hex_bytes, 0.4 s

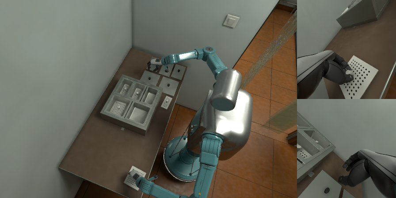R 116 1218 1021, -20 98 8, -91 -21 35, 28, tips 15 25 125, 22 68 126, 4 68 126. L 10 1388 208, 0 100 0, 75 0 -66, 13, tips 15 -33 125, 22 -62 126, 4 -60 126. Base. Camera 1426, 6 86 51, 100 -7 0

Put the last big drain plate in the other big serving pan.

800800800800800800B3E8008008008008008008008008008007FA7D9800800800FFF8167747E27F084E7F18018187F3800800800
